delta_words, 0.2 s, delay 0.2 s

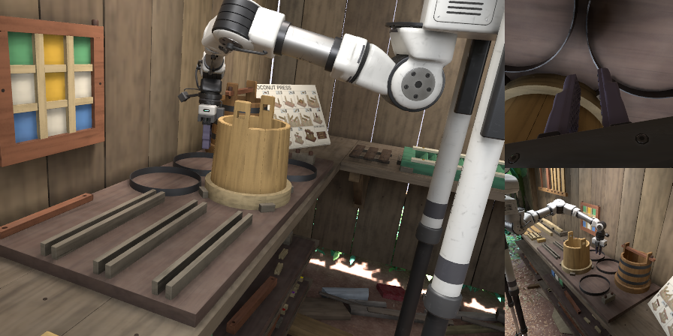R -110 302 1210, -1 100 -6, 4 6 100, 19. Base. Camera 430, 3 29 96, 100 -10 0

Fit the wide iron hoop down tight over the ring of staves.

R down 20 away 1 ccw 6 B500500500
